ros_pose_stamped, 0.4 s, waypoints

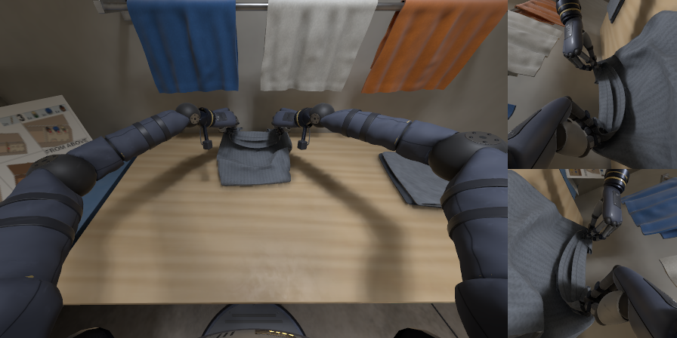R 745 -105 923, 59 0 -81, 31 93 22, 0, tips 14 42 123, 21 51 126, 2 50 126, -13 47 121, -28 49 109. L 744 100 924, 58 0 -81, -31 92 -22, 2, tips 13 -39 124, 21 -53 126, 4 -57 127, -13 -47 121, -28 -49 109. Base. Head 0 46. Camera 131 0 1324, 70 0 -72, 0 -100 0
right_pose: {position: {x: 0.7448, y: -0.1052, z: 0.9232}, orientation: {x: 0.184, y: 0.933, z: 0.059, w: 0.304}}
right_gripper: {position: 0.0000}
right_thumb: {thumb_x: 0.0145, thumb_y: 0.0422, thumb_z: 0.1235}
right_index: {index_x: 0.0213, index_y: 0.0510, index_z: 0.1258}
right_middle: {middle_x: 0.0022, middle_y: 0.0498, middle_z: 0.1256}
right_ring: {ring_x: -0.0129, ring_y: 0.0472, ring_z: 0.1212}
right_little: {little_x: -0.0280, little_y: 0.0490, little_z: 0.1092}
left_pose: {position: {x: 0.7438, y: 0.0996, z: 0.9236}, orientation: {x: -0.186, y: 0.933, z: -0.058, w: 0.302}}
left_gripper: {position: 0.0016}
left_thumb: {thumb_x: 0.0128, thumb_y: -0.0385, thumb_z: 0.1245}
left_index: {index_x: 0.0213, index_y: -0.0534, index_z: 0.1262}
left_middle: {middle_x: 0.0037, middle_y: -0.0568, middle_z: 0.1268}
left_ring: {ring_x: -0.0127, ring_y: -0.0472, ring_z: 0.1214}
left_little: {little_x: -0.0279, little_y: -0.0492, little_z: 0.1090}
base: {forward: 0.0000, left: 0.0000, turn_left: 0.000}
head: {pan: 0.001, tilt: 0.801}

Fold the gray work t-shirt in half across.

right_pose: {position: {x: 0.7622, y: -0.1045, z: 0.8845}, orientation: {x: 0.200, y: 0.924, z: 0.070, w: 0.319}}
right_thumb: {thumb_x: 0.0191, thumb_y: 0.0720, thumb_z: 0.1079}
right_index: {index_x: 0.0187, index_y: 0.0314, index_z: 0.1172}
right_middle: {middle_x: 0.0047, middle_y: 0.0415, middle_z: 0.1207}
right_ring: {ring_x: -0.0128, ring_y: 0.0471, ring_z: 0.1211}
right_little: {little_x: -0.0277, little_y: 0.0496, little_z: 0.1091}
left_pose: {position: {x: 0.7616, y: 0.1015, z: 0.8847}, orientation: {x: -0.202, y: 0.923, z: -0.065, w: 0.321}}
left_gripper: {position: 0.0005}
left_thumb: {thumb_x: 0.0194, thumb_y: -0.0720, thumb_z: 0.1075}
left_index: {index_x: 0.0192, index_y: -0.0329, index_z: 0.1167}
left_middle: {middle_x: 0.0046, middle_y: -0.0449, middle_z: 0.1207}
left_ring: {ring_x: -0.0126, ring_y: -0.0474, ring_z: 0.1220}
